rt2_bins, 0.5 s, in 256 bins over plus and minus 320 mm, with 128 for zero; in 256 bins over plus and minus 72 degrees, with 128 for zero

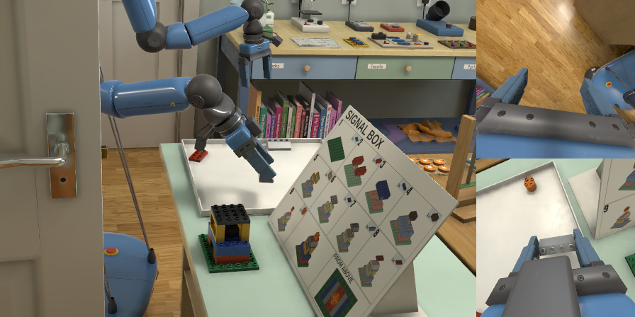R 543 -351 88, 67 3 -75, 5 -100 0, 62. L 521 342 80, 14 0 -99, -68 -73 -10, 94. Base. Camera 470 -1627 673, 0 91 -41, 100 3 7

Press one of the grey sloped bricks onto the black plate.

0 116 83 147 128 128 64 113 128 128 128 128 128 128 0 128 128 128
